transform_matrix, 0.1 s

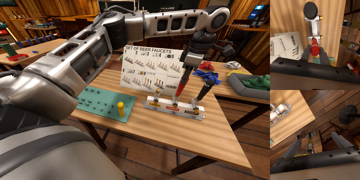R 376 -281 311, 0 0 -100, 0 -100 0, 110. L 503 52 224, 0 0 -100, -100 0 0, 29. Base. Head 34 42. Camera 108 48 456, 61 42 -67, 57 -82 0
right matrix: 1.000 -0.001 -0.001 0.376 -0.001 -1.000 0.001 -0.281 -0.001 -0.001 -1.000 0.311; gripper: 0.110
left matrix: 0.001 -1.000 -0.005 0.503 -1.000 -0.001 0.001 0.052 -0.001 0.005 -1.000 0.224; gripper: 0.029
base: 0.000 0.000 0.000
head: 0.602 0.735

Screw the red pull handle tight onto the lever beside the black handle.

right matrix: 1.000 -0.001 -0.001 0.377 -0.001 -1.000 0.001 -0.281 -0.001 -0.001 -1.000 0.311
left matrix: -0.453 -0.891 -0.004 0.503 -0.891 0.453 0.003 0.052 -0.001 0.005 -1.000 0.223; gripper: 0.000
head: 0.600 0.733
